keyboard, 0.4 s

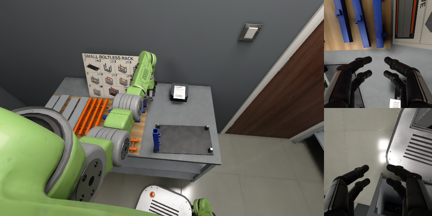R 250 1105 -30, 19 98 -8, -98 19 2, 40, tips 18 -28 147, 18 28 147, -18 28 147, -18 -28 147. L -77 692 573, -1 99 -13, 17 13 98, 27, tips 18 22 146, 18 -22 146, -18 -22 146, -18 22 146. Base. Head 20 55. Camera 1622, 0 82 57, 100 0 0

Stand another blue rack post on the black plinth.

L> a25 f24 w9 q5 j1
